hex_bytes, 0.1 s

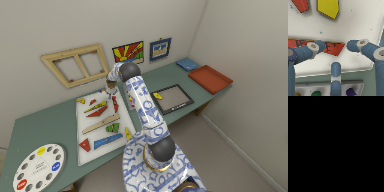R -308 708 588, -31 94 15, -2 -16 99, 40, tips 0 -28 147, 24 14 146, -24 14 146. Base. Head -29 51. Camera 801, 0 78 63, 100 0 0

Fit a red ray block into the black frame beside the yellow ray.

9117E285D7E57FB847B88800800800800800800800800800800800800800800
